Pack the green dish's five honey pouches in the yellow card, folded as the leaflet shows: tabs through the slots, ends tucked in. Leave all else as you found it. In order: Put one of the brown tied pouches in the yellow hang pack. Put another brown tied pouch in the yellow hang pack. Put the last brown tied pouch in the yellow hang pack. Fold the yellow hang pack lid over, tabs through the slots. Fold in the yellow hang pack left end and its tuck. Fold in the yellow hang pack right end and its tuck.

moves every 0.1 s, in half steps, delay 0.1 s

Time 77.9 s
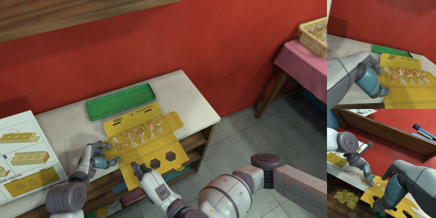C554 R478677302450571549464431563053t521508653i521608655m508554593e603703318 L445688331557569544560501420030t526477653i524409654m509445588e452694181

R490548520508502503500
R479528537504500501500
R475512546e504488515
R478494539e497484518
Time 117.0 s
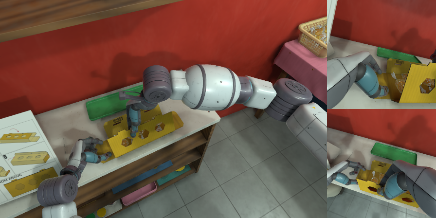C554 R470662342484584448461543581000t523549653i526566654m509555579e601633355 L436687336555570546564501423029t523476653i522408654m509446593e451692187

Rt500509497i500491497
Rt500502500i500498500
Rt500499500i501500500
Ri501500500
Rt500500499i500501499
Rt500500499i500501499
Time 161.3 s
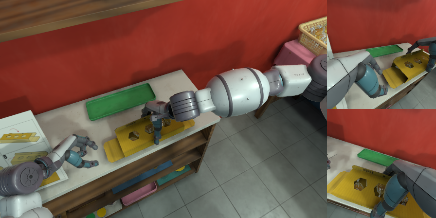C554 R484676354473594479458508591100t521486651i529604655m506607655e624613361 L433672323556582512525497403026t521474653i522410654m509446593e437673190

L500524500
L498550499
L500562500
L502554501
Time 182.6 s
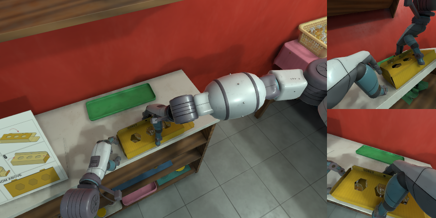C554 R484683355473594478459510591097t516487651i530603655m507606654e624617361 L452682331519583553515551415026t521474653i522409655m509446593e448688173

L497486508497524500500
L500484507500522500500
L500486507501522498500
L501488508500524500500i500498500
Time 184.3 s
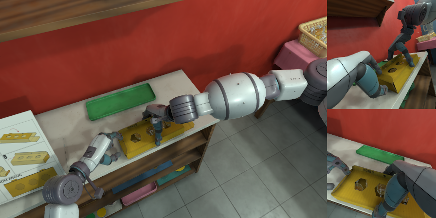C554 R484683355473594478459510590097t516487651i530604655m507606654e624617361 L454677334534583545489551415026t521474653i522408655m509446593e444683182

L499514504i500501500
L498518503
L494520501
L491520498497498500500
L490518497497492500500i500502500
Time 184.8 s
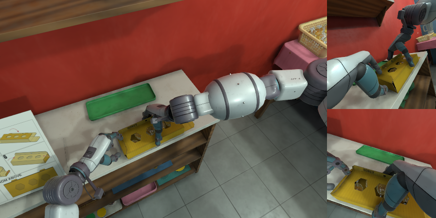C554 R484683355473594478459510590097t517487651i530603655m507606654e624617361 L453679334534583545488551415027t521474653i522408655m509446593e444684182

L490516497497488500500i500503500
L491516496497486500500i499504500
L489516494497484500500i499504500e495490474
L492518494497482500500
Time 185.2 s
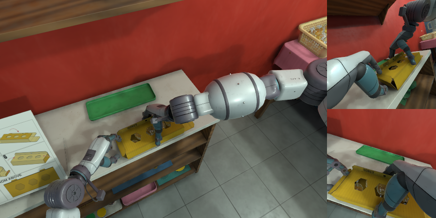C554 R484683355473594478458510590097t517487651i530603655m507606654e624617361 L452680333530583547495551414026t521474653i522408655m509446593e444683177

L494518495497478500500i500504499
L504514498497470500500i500504499
L510508500498468499500
L507504500500480500500
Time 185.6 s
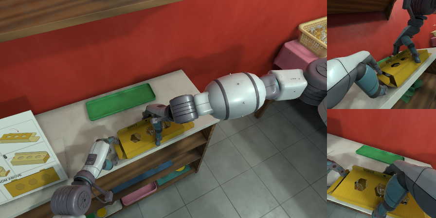C554 R484683355473594478458510590097t517487651i530603655m507606654e624617361 L451682332522583551511550414025t521474653i522410655m509446593e446684172

hold
hold
Lt500501501
hold
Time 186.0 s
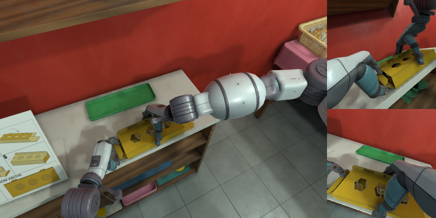C554 R484683355473594478458510590097t517487651i530603655m507606654e624617361 L452683332519583552515550415026t521475653i522411654m509446593e446685172

Li499501500
L498504503
L498506503t500499499
L498506503i499500500
hold
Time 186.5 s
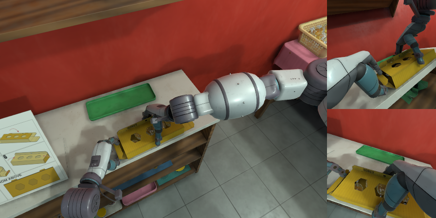C554 R484683355473594478458510590097t517487651i530603655m507606654e624617361 L452683332519583552515550415025t521474653i522411655m509446593e446685172

Li499499500
hold
L502502504500490500500
L508500503500480500500
Rt498526503m500489499 L512498504500474500500i499499500
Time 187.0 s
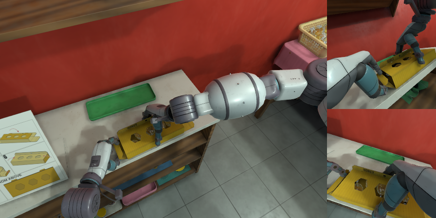C554 R484683355473594478458510590097t517487651i530603654m507606654e624617361 L452683332517583553519550416026t521474653i522410655m509446593e449688173

L512498504499474502500
L509500504497476500500t501500501
L509500504498478499500
L508498506500480500500t503500501
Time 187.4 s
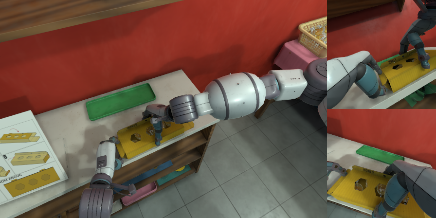C554 R484683355473594478459510590097t517487651i530603655m507606655e624617361 L454682332508583555531550419026t520474653i522409655m509446593e454695175

L508496506500482500500t503500500i500501499
L501494506499488502500t503500500i500502500
L495490506i500501500
L492486507500502500500t505498500
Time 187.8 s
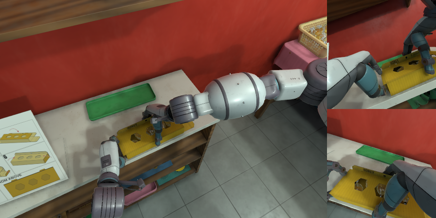C554 R484683355473594478459510590097t517487651i530603655m507606655e624617361 L454681333502583555541550423028t519476654i522410654m509446593e459701179

L495482504501506498500
L496480502500508500500
L499482502500508500500t504496499
L504488505500508497500t504496499
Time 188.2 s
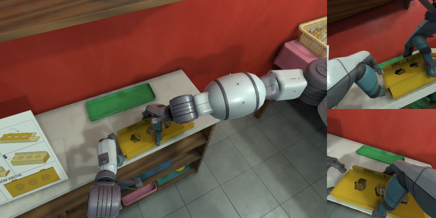C554 R484683355473594478459510590097t517487651i530603654m507606655e624617361 L453677333504583555537550422028t521476654i522410655m509446593e455697180

L510494507500506497500
L511496508500504500500t505496500
L511498508500502500500
L510498507
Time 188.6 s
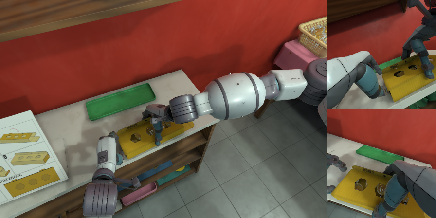C554 R484683355473594478459510590097t516487651i530603654m507606655e624617361 L455676334506583555534550421027t519476653i522410655m509446593e454696180

L508500506t507495500
Lt509494500
hold
Lt510494500
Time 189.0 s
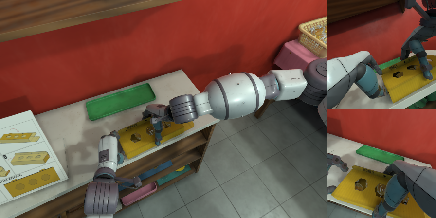C554 R484683356473594478459510590097t516487651i530603654m507606655e624617361 L455675335506583555534550420028t518476653i522410655m509446593e454696181

Lt511493499
hold
Lt512493499
hold
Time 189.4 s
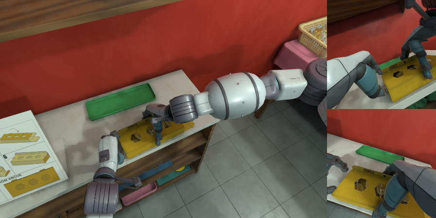C554 R484683356473594478459510590097t516487651i530603654m507606655e624617361 L456675335506583555533550420027t519475653i522410655m509446593e454696181

Lt512493500
hold
Lt512492499
L506500505t513492499
L510500507
Rt506528504m499488498
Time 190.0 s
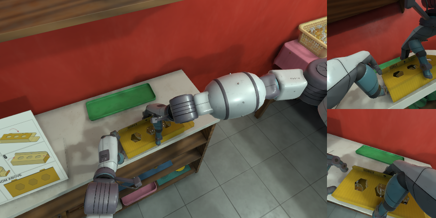C554 R484683356473594478459510591097t515487651i530604654m507607655e624617361 L456676335506583555533550420027t520475653i522410655m509446593e454696181

hold
Lt511492499
hold
hold
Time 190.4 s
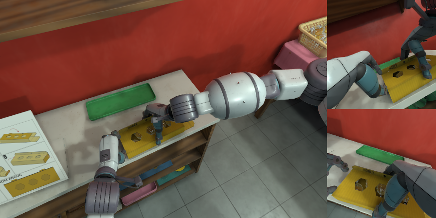C554 R484683356473594477458510590097t516487651i530604654m506606655e625617361 L456675335506583555533550420026t522474653i522410655m509446593e454696182

R498510496t504532504i500476497m500487498 L497500500
R500504497t504536504i500474497m500486498 L490498497500500497500
R500500500i500473496 L484498495500502497500e486482485
R500496500t502527504i500479498m500489499 L482496491501504498500t506495499e484480481
R500494500t501509502i500493500m500496500 L481492488t502498500e488484483
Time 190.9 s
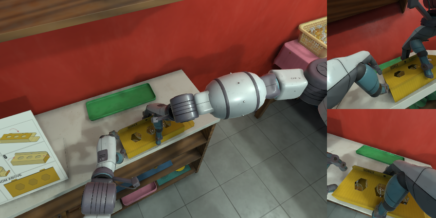C554 R484683356474594477458510590097t517487651i530604655m506606655e625617361 L454675334507583555533550420021t529470653i522410655m509446593e453694180

Rt499500500i500501500m500501500 L481486488t494504501e487486488
R500494500t499499500 L488472486t491506501e486482492
Rt499499500 L499462482t492506500
Rt500499500i500499500m500500499 L507448475
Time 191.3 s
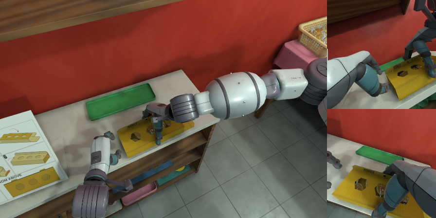C554 R484682356473594478458509590102t516485650i530606655m506608655e625616361 L451671331508583555532550420023t524472653i522410655m509446593e449690177

R501498498t500498500i500502500m500503500 L511442473
Rt502497500i500509500m500509500 L513440472
R500498500t504497499i500517499m500515500 L515446474
Rt504496498i500520499m500516500 L510464483
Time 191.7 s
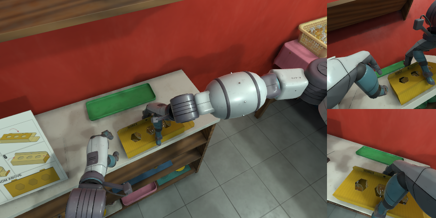C554 R484682356473594478458509590111t517482650i530612655m506615655e625616361 L453659326508583555532550420026t522474653i522410655m509446593e446685175

R500494500t503493496i500511499m500514499
R500470500t501491494i500510496m500512497e503478500
R501444498t499493495i500509496m500509496e503464500
R503424492t500497497e506458499
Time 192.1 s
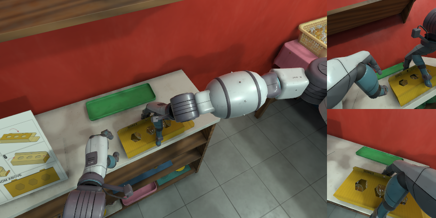C554 R484680356473594478458509590119t521475646i530628653m506632654e625615361 L454656324508583555532550420026t522475653i522410655m509446593e445684175

R508422483t501500500e508462499
R512416471t504501501e510454497
R517426460t502502502e512456497
R513450470t503502502
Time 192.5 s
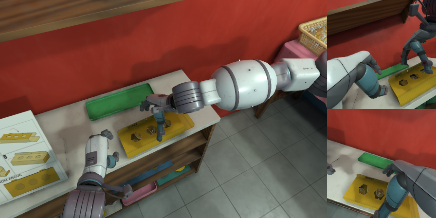C554 R486664353473594479458509591119t522473644i530637650m506637651e627606361 L454656324508583555532550420026t522475653i522410655m509446593e445684175

Rt498503502
Rt498503501
Rt498503501
Rt499503502
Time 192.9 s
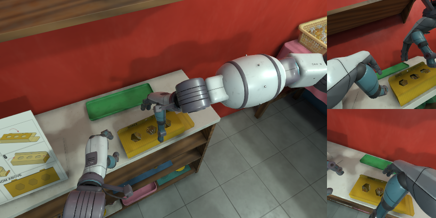C554 R488657349473594479458509591119t522476647i530637650m506637651e628602360 L454656324508583555532550420026t522475653i522410655m509446593e445684175

Rt499502501
L501498498
R498500499 L501496498
L501496498
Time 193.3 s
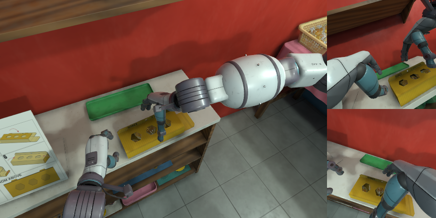C554 R488657349473594478458509590119t521479648i530637650m506637651e628602360 L454656324508583555532550420026t522475653i522410655m509446593e445684175

hold
hold
hold
Lt499502501i500496500m500500501
Lt499518502i500477498m499495513
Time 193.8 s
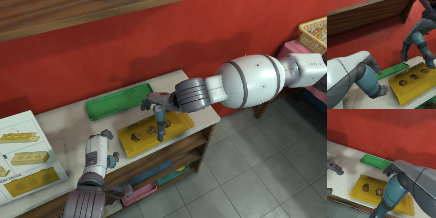C554 R488657349473594478458509590119t521479648i530637650m506637651e628602360 L455655324508583555532550420026t522475653i522410655m509446593e445684175

Lt497541497i500459492m497466540
Lt498554485i502449483m496428541
Lt500549476i507458481m498408521
Lt499529481i507475486m500431498
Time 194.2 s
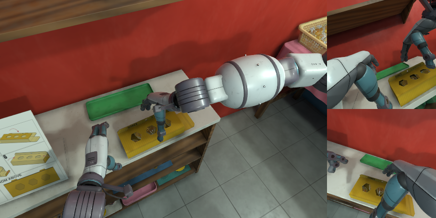C554 R488657349473594478458509590119t521479648i530637650m506637651e628602360 L455655324508583555532550420119t520532642i525354639m505376640e445684175

Lt502511490i505487491
Lt502503496m501488495
Li501497498
Rm500499500
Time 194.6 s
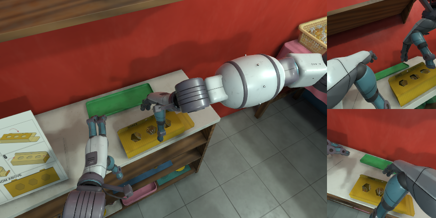C554 R488657349473594478458509590119t521479648i530637650m506637651e628602360 L455655324508583555532550420119t521544631i529341631m506341632e445684175

Rt500501501i497498501m499482501
Rt500504503i494496502m500444487
Rt500506504i493494503m502428460
Rt501506503i495494502m503445446
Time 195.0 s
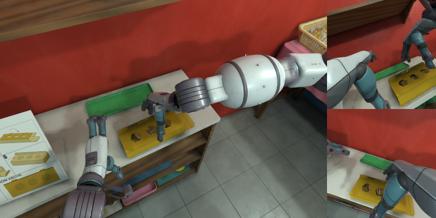C554 R488657349473594478458509590103t521482650i524633652m506578635e628602360 L455655324508583555532550420119t522544630i530340631m506340632e445684175

Rm503476460
Rt500502501
Rm500498494
hold
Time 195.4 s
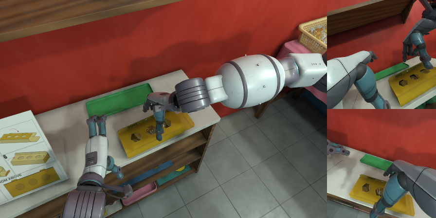C554 R488657349473594478458509590086t522486652i522629653m509555595e628602360 L455655324508583555532550420119t522544630i530340631m506340632e445684175

R514504508506494505500t500503501i500497501 L515504514494500495500t500496503i500504504m500503504
R539512522519482512500t500506502i500494502 L541514539483496490500t500493507i500507507m500507507
R561518536527474518500t500509501i500491501 L563520560475494486500t500490509i500510509m500510509
R569518542528472519500t500511501i500490501e616532495 L572522570474494485500t500489509i500511509m500511509
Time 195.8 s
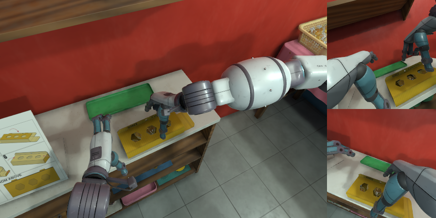C554 R494659353469594486449496586075t522493654i522622655m508554593e639606361 L461658330513587547537540416119t522537637i530347637m506347639e445685188

R568518539529470522500t500510500i500490500e620534488 L569520567474494485500t500489508i500511509m500511509
R563516535530470520500t500510500i500491500e616536482 L567522563474494485500t500492505i500511508m500511508
R563518535530470520500t499509500i499490500e611540476 L564522561474494485500t500495503i500505504m500505504
R565520537527472521500t500510500i500490500e605540471 L559528557476494485500t500497501i500505503m500505503
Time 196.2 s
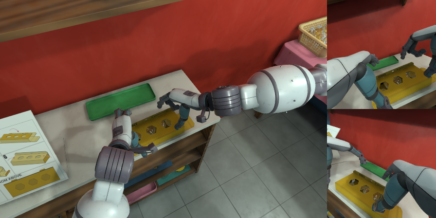C554 R506662361458591498434471569055t521506654i522609655m508554593e662613358 L476663343522593531544519412119t522526645i530360647m506359649e449686213

R559524535526474519500t500509500i500489500 L550532550481496488500t500498501i500503502
R548528529521476516500t500508500i500489500 L539538537486498492500t500496502
R533532523516478512500t500508500i500489500 L526540525491498496500t500497501i500507503m500504502
R521538516513482510500t500509500i500495500 L513550512495498496500t500505497i500501500m500501500
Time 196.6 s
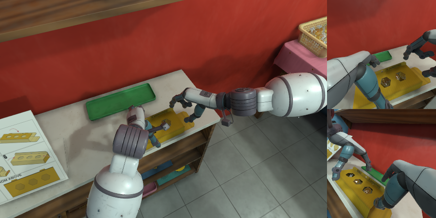C554 R516667367448585504429454553040t521515654i522597655m508554593e676619353 L484669351528594521547506412119t522522647i530363649m506362650e453686224

R508546509508488506500t500509500i500495500 L505554506t500501500
R498552503503492502500t500502499i500494499m500500499 L502558501498500499500t500494502i500502501m500501500
R493540500502494501500t501513498i502482497m500500497 L500544500t500482505i500510503m500506501
R496520499t500501500i500499500m500501500 L498524499t500502499i500499499m500499500
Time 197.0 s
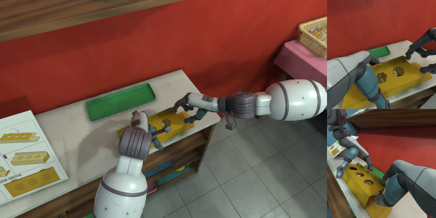C554 R517677369445583503426449544023t522526653i523585654m509554592e680627351 L485682352529594519547504412119t522516649i530368651m506366651e457692222

Rt500506499i500498500m500501500 Lt500504499i500497499m500498500
R501500498t500496500i499508501m500500502 Lt500507499i500493498m500496500
Lt500502500
Rm500500501
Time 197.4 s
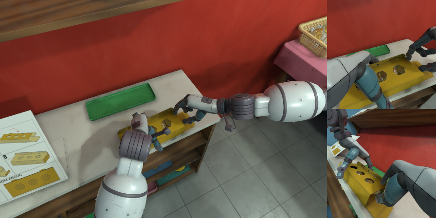C554 R517677369445583503426449544023t522528653i522587654m509554593e680627351 L485682352529594520547504412119t522520648i530364650m506363651e457692221

hold
R499500502 L499500502
hold
hold
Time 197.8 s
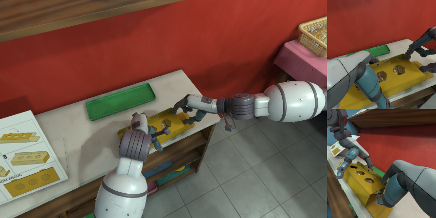C554 R516677369445583503426449544026t522525653i522590654m509554593e679627351 L485682352529594519547504412119t522521648i530363649m506363651e457692222

hold
R500504500
R500508500
R497510500
R497510500
R499510502e496498502 L500502500
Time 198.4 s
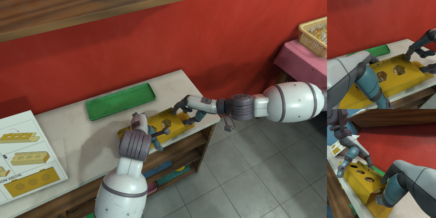C554 R516679369445583503426449544026t522525653i522590654m509554593e679628351 L485682352529594519547504412119t522521648i530363649m506363651e457692222

R499510502e499496502
R499510502e497504500
R500510500
R500500500 L500500500
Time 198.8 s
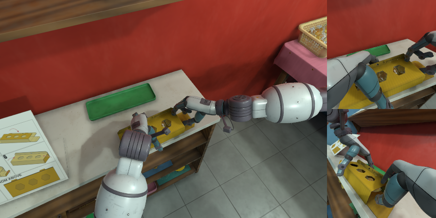C554 R516681369445583503426449544026t522525653i522590654m509554593e678629352 L485682352529594520547504412119t522521648i530363649m506363651e457692222

hold
hold
hold
hold
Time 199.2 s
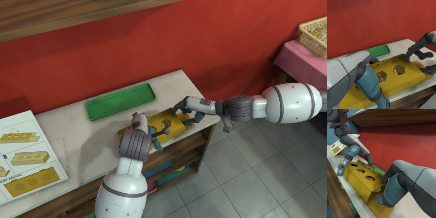C554 R516681369445583503426449544026t522525653i522590655m509554593e679629352 L485682352529594520547504412119t522521648i530363649m506363651e457692221

hold
R508476503497500500500 Lt500499501i500502501m500502501
R515454506496500499500 Lt500495503i500506503m500506503
R524444508491504498500 Lm500506503
R528456503485506494500e515430496 Lt500494503i500505503m500506502
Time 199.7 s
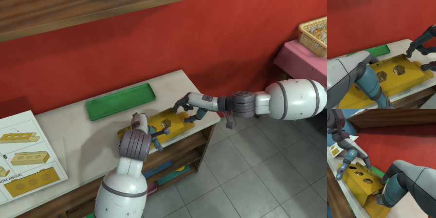C554 R519673370445583501426451546026t522525653i522590655m509554593e681622351 L485682352529594520547504412119t522517650i530367652m506368654e457692222

R535466504476508492500e515426494 Lt500495502i500499500m500505501
R538474503468512489500e513422492 Lt500495502m500505500
R542484501464514488500e516426489 Lt500496501m500505500
R544486501460514487500e514432488 Lt500497501i500499499m500505500
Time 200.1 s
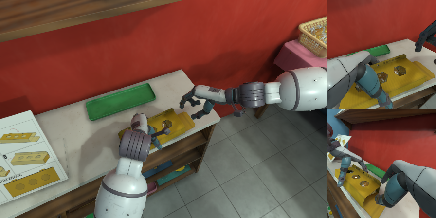C554 R527668370450586488428467560026t522525653i522590655m509554593e685608349 L485683352529594519547504412119t522512652i530367652m506374654e457692222

R546486502460514487500e515440486 Lt500494501m500506500e501492498
R546490502461514485500 Lm500505500
R544490501461514485500 Lt499496500m500505500
R540488500462514487500 Lt499497499m500505500
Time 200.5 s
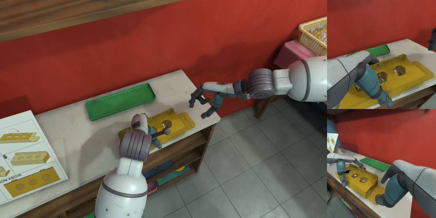C554 R535666370455585471432489572026t522525653i522590655m509554593e688600347 L485682352529594519547504412112t522506654i530366651m506380654e457691221

R526492499474508491500 Lt500496500m500505500
R510496500 Lt500496500m500501500
R500500500498500499500 Lt500499500
R498502499 Lt500492501i500505502m500503500
